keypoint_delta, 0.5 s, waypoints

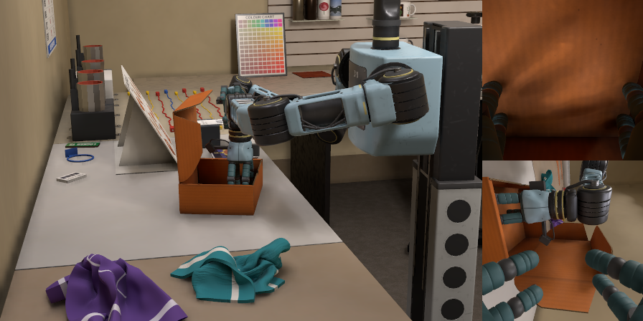R -37 385 1960, -11 12 -99, -4 -99 -11, 38, tips 19 -27 113, 19 27 114, -19 40 130, -19 -26 113. L -10 560 1789, 0 100 0, 12 0 99, 112, tips 18 66 131, 19 -67 131, -19 -67 131, -19 66 131. Base. Camera 575, 0 26 97, 100 2 0

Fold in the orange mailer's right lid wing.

R415507497514602575510648532t500508494i500489492m500484487r500511492 L500510499499500489502500510t500496502i500509503m500510504r500494502 B500500500
